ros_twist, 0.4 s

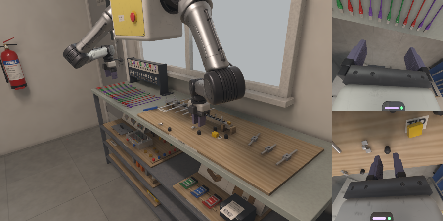R 113 -209 876, 0 0 -100, -2 -100 0, 28. L 39 569 991, 0 0 -100, 0 -100 0, 94. Base. Camera -559 -888 1337, 54 75 -38, 80 -60 -6

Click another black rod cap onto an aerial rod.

right_twist: {linear: {x: 0.001, y: 0.000, z: -0.072}, angular: {x: 0.00, y: 0.00, z: 0.00}}
right_gripper: {position: 0.028}
left_twist: {linear: {x: 0.000, y: 0.000, z: 0.000}, angular: {x: 0.00, y: 0.00, z: 0.00}}
left_gripper: {position: 0.094}
cmd_vel: {linear: {x: 0.000, y: 0.000}, angular: {z: 0.000}}
